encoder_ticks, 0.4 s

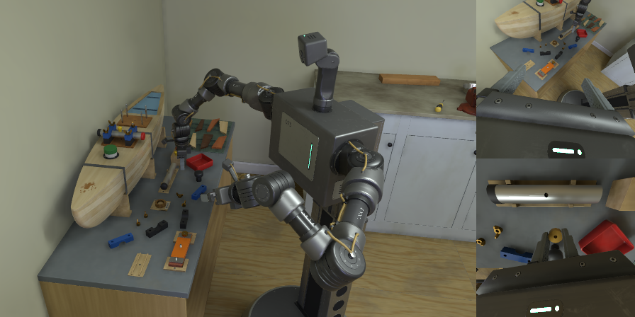R joints 66 83 -113 74 -43 8 -73, 287 -713 79, 0 -1 -100, -36 -93 0, 25. L joints 78 43 -51 122 -65 18 -95, 457 85 488, 0 -82 -57, -100 1 -3, 110. Torso joints 804. Base. Camera 938 1053 1273, -41 -75 -52, -89 46 4
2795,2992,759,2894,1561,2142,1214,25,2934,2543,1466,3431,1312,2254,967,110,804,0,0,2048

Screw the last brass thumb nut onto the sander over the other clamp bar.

2875,3009,825,3089,1420,2021,1094,14,2934,2543,1466,3430,1312,2254,966,110,804,0,0,2048
